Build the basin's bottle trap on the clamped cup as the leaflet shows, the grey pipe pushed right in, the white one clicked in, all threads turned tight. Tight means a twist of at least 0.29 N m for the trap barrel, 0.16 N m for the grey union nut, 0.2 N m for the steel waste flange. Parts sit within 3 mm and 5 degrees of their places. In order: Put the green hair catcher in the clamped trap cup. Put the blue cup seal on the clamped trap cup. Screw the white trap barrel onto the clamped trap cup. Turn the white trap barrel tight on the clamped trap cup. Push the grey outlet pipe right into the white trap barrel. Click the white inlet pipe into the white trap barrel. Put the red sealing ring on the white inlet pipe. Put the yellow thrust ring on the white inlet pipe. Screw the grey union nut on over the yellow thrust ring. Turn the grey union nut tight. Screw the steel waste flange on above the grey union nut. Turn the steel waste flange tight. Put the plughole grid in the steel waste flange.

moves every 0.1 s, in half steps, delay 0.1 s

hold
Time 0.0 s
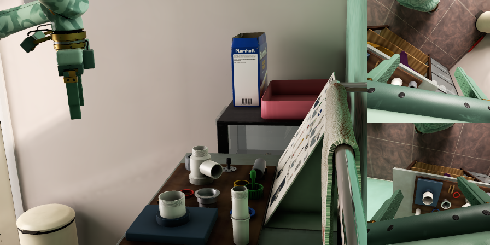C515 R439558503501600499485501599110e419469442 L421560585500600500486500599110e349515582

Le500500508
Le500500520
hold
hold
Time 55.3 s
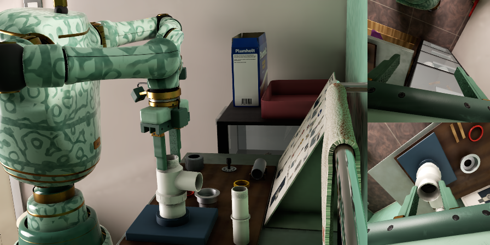C515 R484589498500600500555500584040e415530474 L484593648500600500514500599110e477534720

R500500500500530500500
R498500500500556500500
R498500500500586500500
R498500500500608500500e502496500
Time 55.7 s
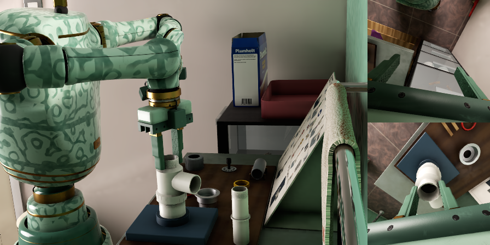C515 R484589498500600500578500563040e415530474 L484593647500600500514500599110e477534720

R498502500500616500500
R498502500500618500500
R498502500500616500500
R498502500500618500500
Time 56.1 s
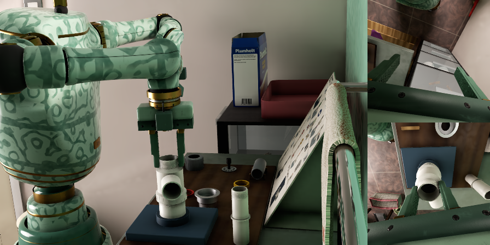C515 R484589498500600500599500484040e415530474 L484593647500600500514500599110e477534720

R498502500500618500500
R498500500500616500500
R498500500500618500500
R498500500500618500500
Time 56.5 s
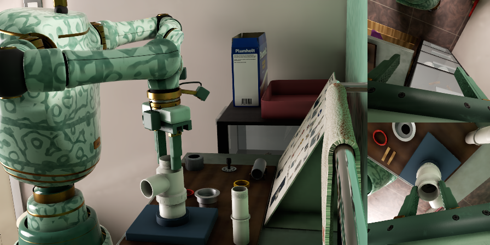C515 R484589498500600500542500409040e415532474 L484593647500600500514500599110e477534720

R498500500498618500500
R498500500498618500500e500498500
R498500500498616500500
R498500500498618500500
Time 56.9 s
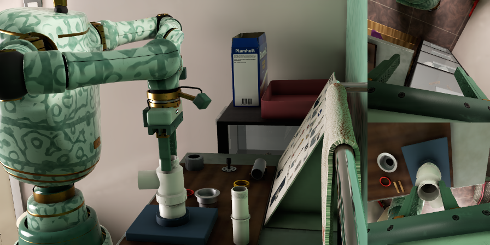C515 R484589498500600500458500409040e415533474 L484593647500600500514500599110e477534720

R498500500498618500500
R498500500498618500500
R498500500498618500500
R498500500498616500500
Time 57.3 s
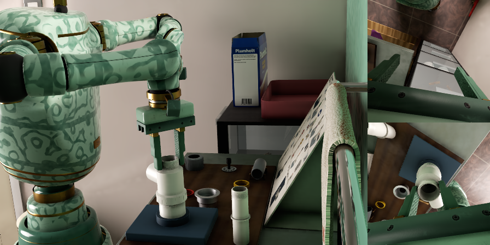C515 R484589498500600500407500464040e415534474 L484593647500600500514500599110e477534720

R498500500500618500500
R498500500500618500500e502498500
R498500500500618500500
R498500500500616500500
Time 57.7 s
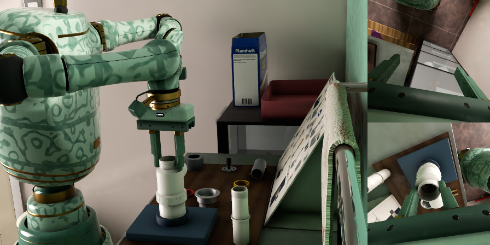C515 R484589498500600500412500548040e415535474 L484593647500600500514500599110e477534720

R498500500500614500500
R498500500500600500500
R498500500500572500500
R498500500500542500500
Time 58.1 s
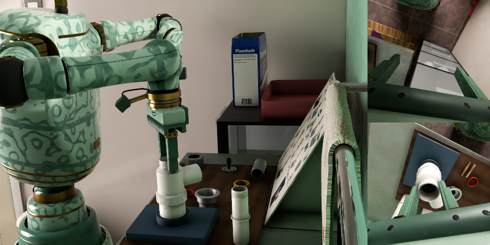C515 R484589498500600500470500595040e415536474 L484593647500600500514500599110e477534720

R498500500500518500500
hold
hold
R498500500500500500510
